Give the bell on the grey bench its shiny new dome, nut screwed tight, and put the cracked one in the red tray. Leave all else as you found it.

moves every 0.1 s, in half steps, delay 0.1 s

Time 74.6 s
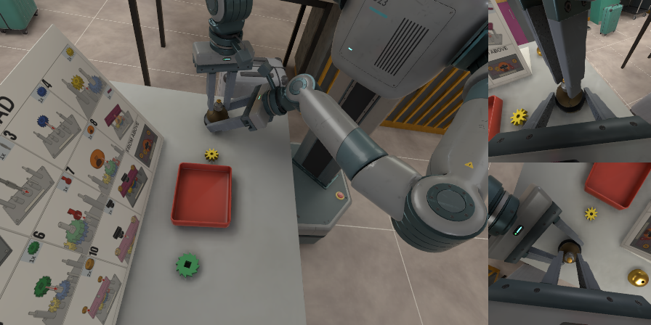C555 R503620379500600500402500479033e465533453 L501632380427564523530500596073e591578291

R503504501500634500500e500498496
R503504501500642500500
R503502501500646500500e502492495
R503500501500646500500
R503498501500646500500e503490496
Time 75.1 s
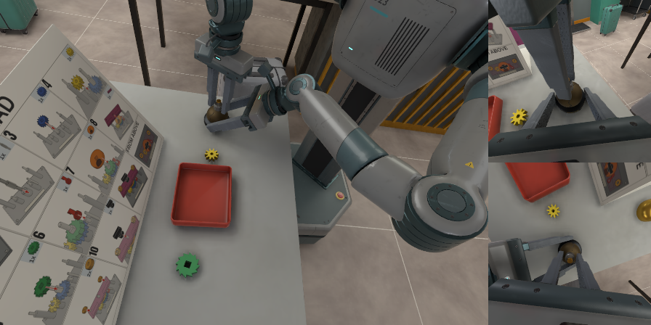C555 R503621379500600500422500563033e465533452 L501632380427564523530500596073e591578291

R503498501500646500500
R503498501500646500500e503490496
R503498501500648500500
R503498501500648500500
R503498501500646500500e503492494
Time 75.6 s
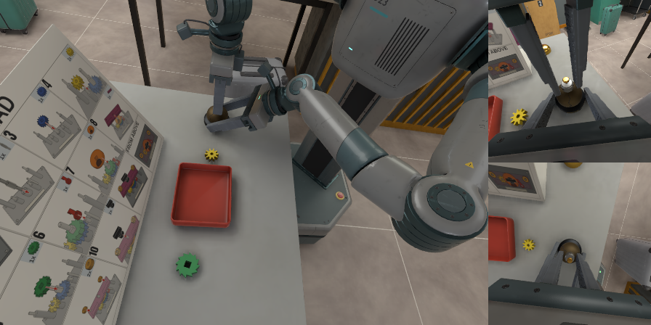C555 R503621380500600500515500599033e466530452 L501632380427564523530500596073e591578291

R503498501500646500500
R502498499500646500500
R502496499501646502500e502492495
R502498499501646502500e503486494
R503498501501646502500
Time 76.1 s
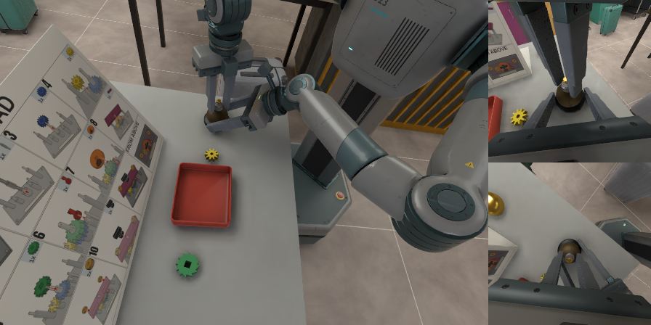C555 R503621380500600500593500536033e466529452 L501632380427565523530500596073e591578291

R504498500498646501500
R504498500498646501500e503490496
R503498501498646501500
R503498501500646500500e505484493
R503498501500646500500
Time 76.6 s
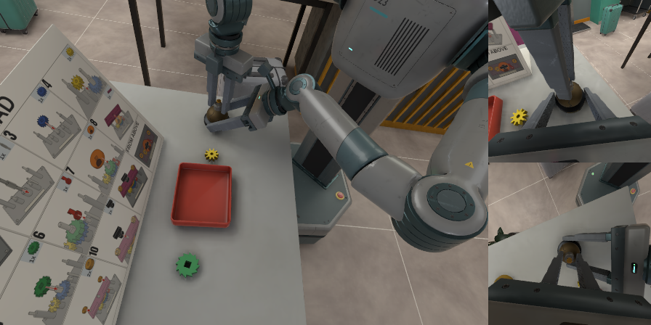C555 R503621380500600500578500438033e467526451 L501632380427565523530500596073e591578291

R503498501500646500500
R503498501501648502500e502490492
R503496501500648500500
R502496499500646500500e506484490
R503498501500646500500
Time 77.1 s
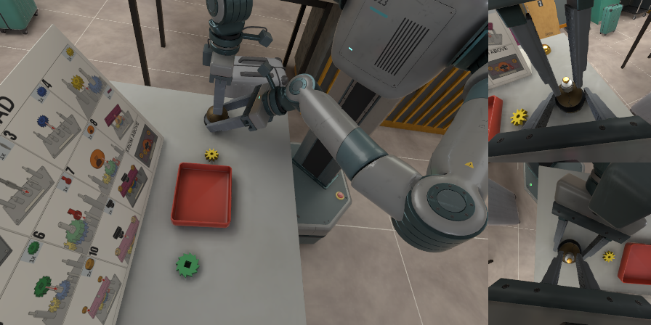C555 R503621380500600500485500401033e467524451 L501632380427565523530500596073e591578291

R503498501500622500500
R503498501500578500500
hold
hold
R503498501500502500467
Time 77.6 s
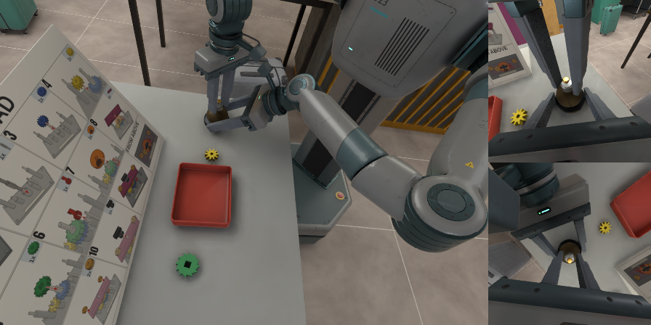C555 R503621380500600500428500431033e468522451 L501632380427565523530500596073e591578291

hold
hold
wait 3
R504498500500474500500
R504498500501430502500e499504494
R504498500500388500500
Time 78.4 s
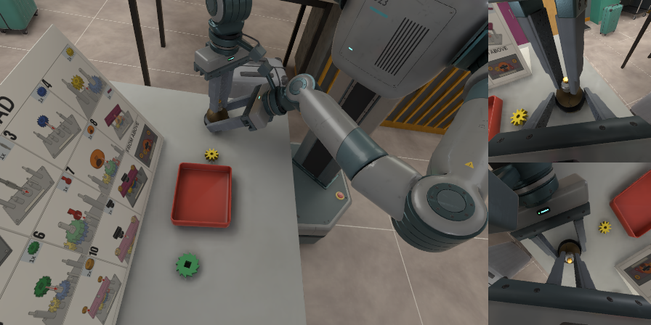C555 R503621380500600500429500429022e468522451 L501632380427565523530500596073e591578291

R504498500500364500500e498510496
R503498501500356500500
R503498501500354500500
R503498501500354500500e498512496
R502498499500354500500
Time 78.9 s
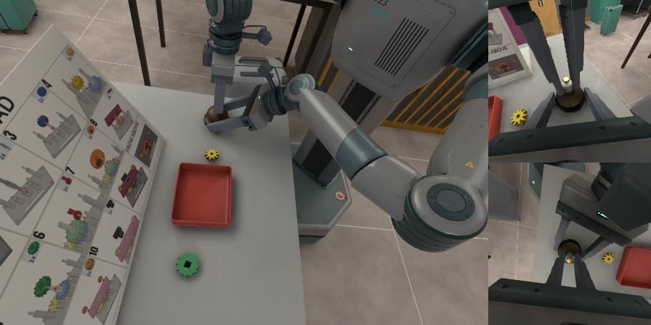C555 R503621380500600500511500401022e467524451 L501632380427565523529500596073e591578291

R504498498500354500500
R504498498500354500500e496514497
R504498498500354500500
R504498498500354500500 L503496501
R504498498500354500500e496514500
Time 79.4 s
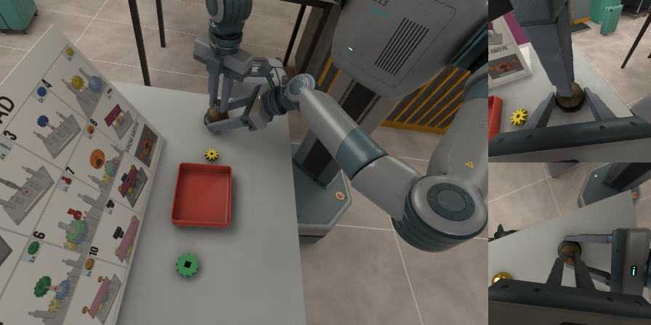C555 R503620380500600500595500469022e466527451 L501632380427565523529500596073e591578291

R504498500500354500500
R504498500500354500500e497508499
R504498500500354500500
R504498500500354500500e498508501
R504498500501354497500
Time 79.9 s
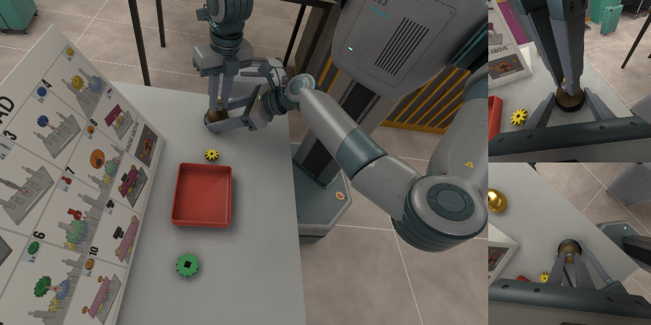C555 R503620380499600500581501559022e466529452 L501632380427565523529500596073e591578291

R504498500501354497500e498508501
R504498500502354499500
R504498500500354500500
R504498500500354500500e497512499
R504498500502354499500
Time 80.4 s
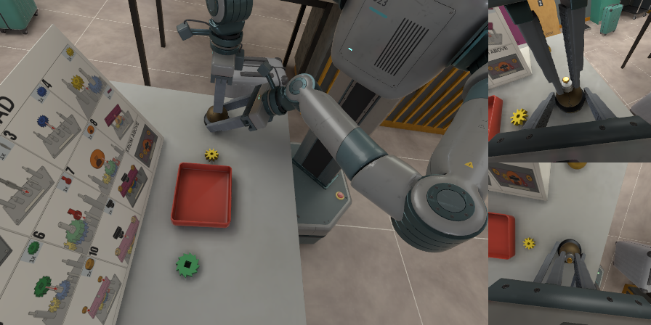C555 R503620380499600500490500600022e466531452 L501632380427565523529500596073e591578291

R504498500502354499500e497506499
R504496500502354499500
R504496500500354500500
R504494500500354500500e498508501
R503492501500354500500
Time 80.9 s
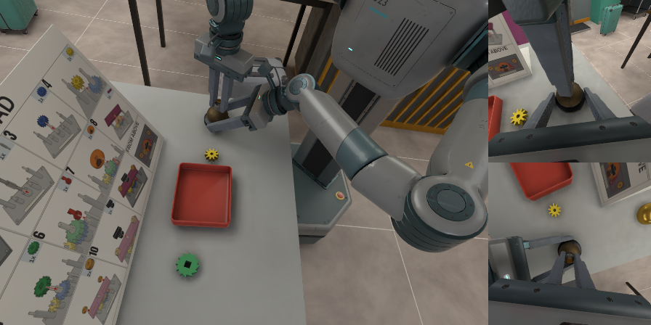C555 R503620380499600500405499532022e465533452 L501632380427565523529500596073e591578291

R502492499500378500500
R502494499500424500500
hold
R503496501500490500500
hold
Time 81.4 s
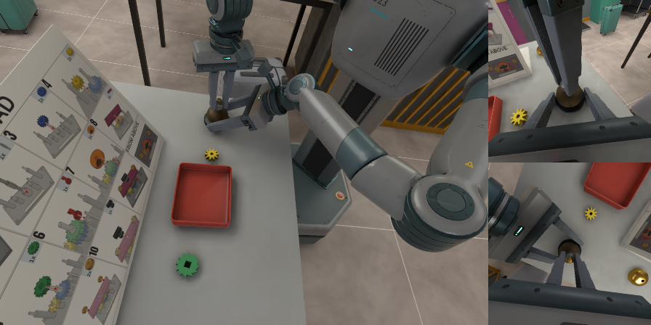C555 R503619379500600500405500468022e465534453 L501632380427565523530500596073e591578291

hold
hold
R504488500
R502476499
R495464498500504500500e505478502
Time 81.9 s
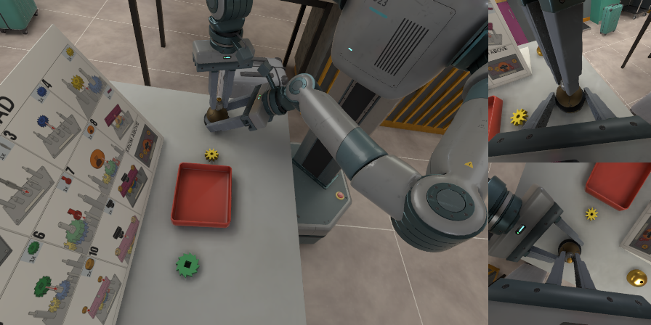C555 R503618380500600500405500468022e465533453 L501632380427565523530500596073e591578291

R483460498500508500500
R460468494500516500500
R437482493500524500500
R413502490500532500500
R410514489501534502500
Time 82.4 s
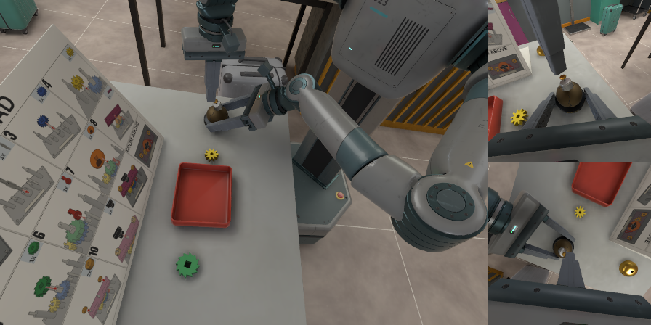C555 R496613378500600500403500477000e465531456 L501632380427565523529500596073e591578292

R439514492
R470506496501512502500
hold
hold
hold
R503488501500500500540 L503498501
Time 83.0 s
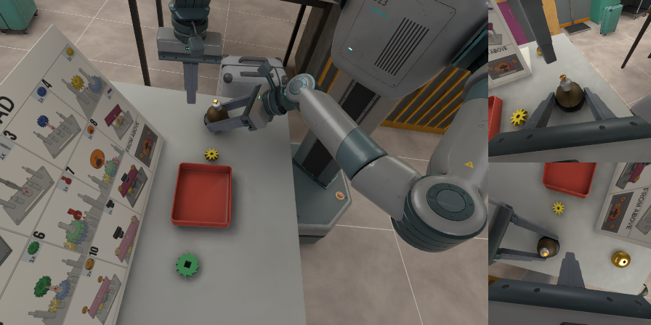C555 R485615377500600500400500490000e465533458 L501632380427565523529500596073e591578291

R504478500500500500540
R512468501500502500537
R522466502
R541474505
R561486508500502500500
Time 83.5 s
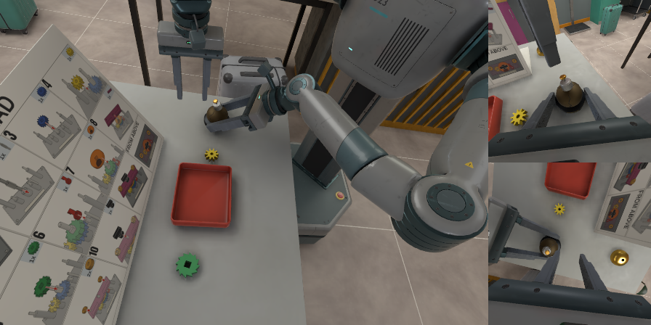C555 R487611377500600500400500491049e465531458 L501632380427565523530500596073e591578291

R574494510500502500500
R576498511500504500500
R566502508e502490478
R548510506
R530526504500502500500
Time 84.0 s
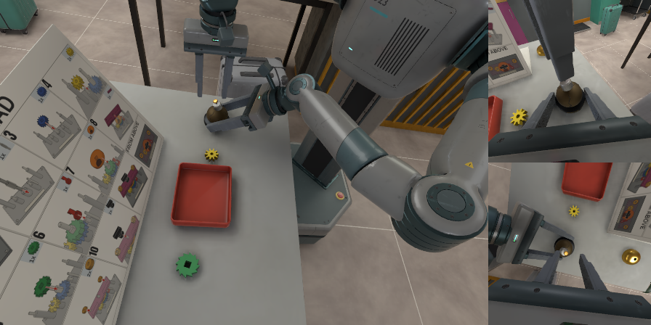C555 R501610379500600500400500493049e466529455 L501632380427564523529500596073e591578291

R515540503
R507548501
R503544501
R502532499
R503520501
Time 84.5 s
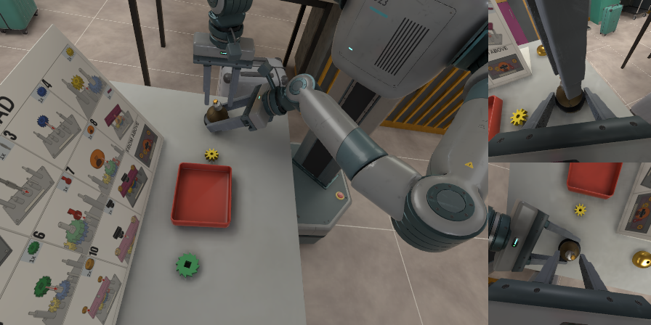C555 R503617380500600500400500494049e465533453 L501632380427564523529500596073e591578291

hold
hold
hold
R502498499500500500460
R502498499500500500460
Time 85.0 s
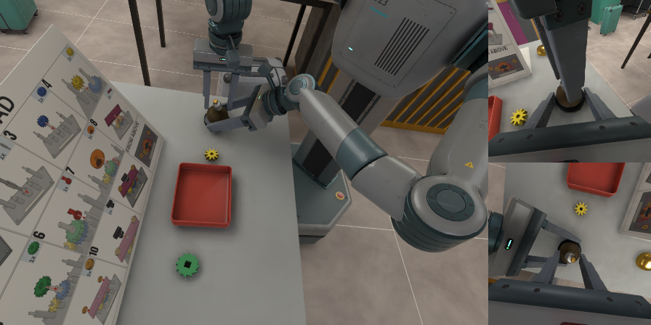C555 R503620380500600500400500494049e465534453 L501632380427564523529500596073e591578291

R502498499500500500460
R503498501500500500478
hold
hold
R502496499499500503500
hold
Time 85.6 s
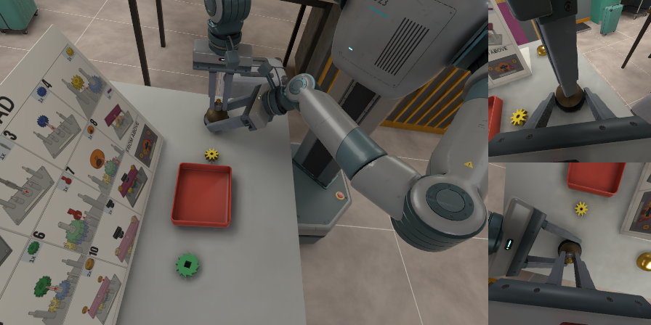C555 R503620380501600500400501494022e465535453 L501632380427564522529500596073e591578292

hold
hold
R502486499
R502476499
R502458499e505474504
R502444499
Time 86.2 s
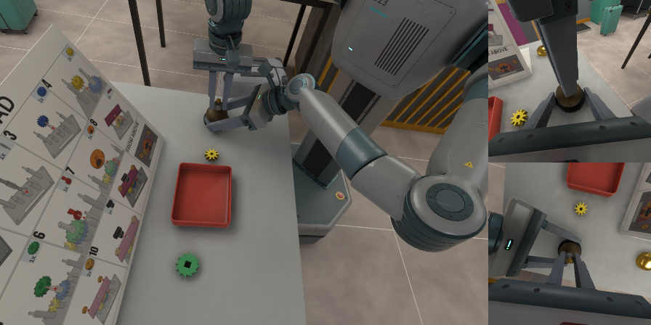C555 R503620380500600500400500494022e465534453 L501632380427564523529500596073e591578292

R494446497
R481470499500504500500
R457488496502506499500
R437496493500510500500
R420500491500512500500
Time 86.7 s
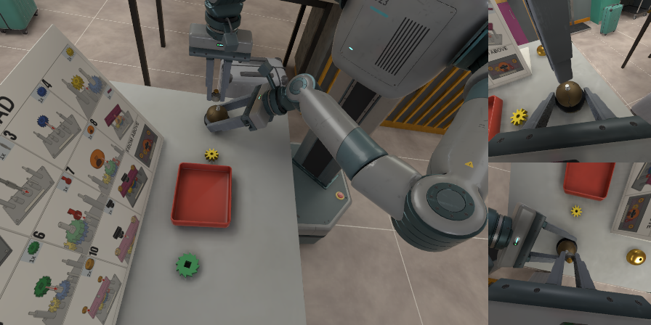C555 R500612379500600500400500495022e466530455 L501632380427564522529500596073e591578292

R413506490500512500500e498510517
R417520490501512502500e497516506
R429538491499512503500e496524500
R449562493499512503500e493536492
R468578495499512503500e493542490
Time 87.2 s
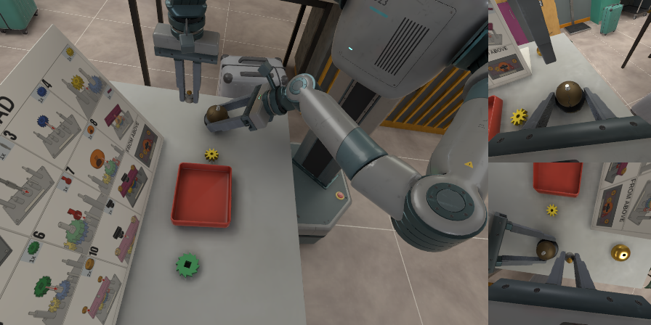C555 R482616377500600500400500504022e465535458 L501632380427564522529500596073e591578292

R485584497498510501500e493544490
R495578498498508501500e494540485
R500560500500506500500
R503538501500504500520
R503518501
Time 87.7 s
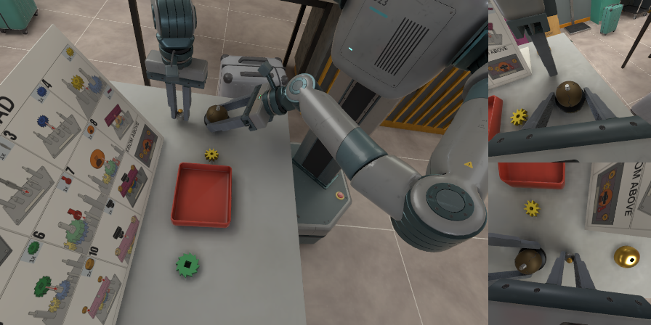C555 R478631376500600500401500510022e464541457 L501632380427565522529500596073e591578292

hold
R503500501
hold
hold
R503482501 L502498499500500500512
R503462501
